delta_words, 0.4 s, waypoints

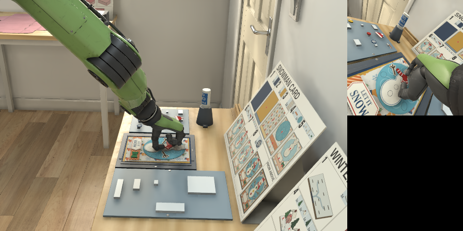R -1 638 1047, 4 100 2, 90 -4 44, 12, tips 18 27 107, 17 65 108, 7 43 68, -10 41 60. Base. Camera 645, 1 45 89, 100 -2 0

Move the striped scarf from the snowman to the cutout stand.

R right 1 up 11 tipaway 1 close 12t499503498i501495497m500501497r500501497 B500500500
